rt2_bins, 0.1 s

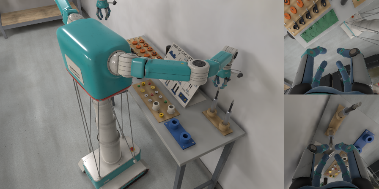R 532 -484 268, 0 0 -100, -88 47 0, 26, tips 0 -20 123, 20 0 123, 0 20 123, -20 0 123. L 305 402 439, 0 0 -100, 0 -100 0, 40, tips 0 27 123, 26 0 123, 0 -26 123, -27 0 123. Base. Camera -445 -1003 1120, 45 58 -67, 79 -62 -1

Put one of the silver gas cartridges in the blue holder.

0 128 128 117 128 128 128 203 128 128 128 128 128 128 128 128 128 128 128 128 128 128 128 128 128 128 174 128 128 128 128 128 128 128 128 128 128 128 128 128 128 128
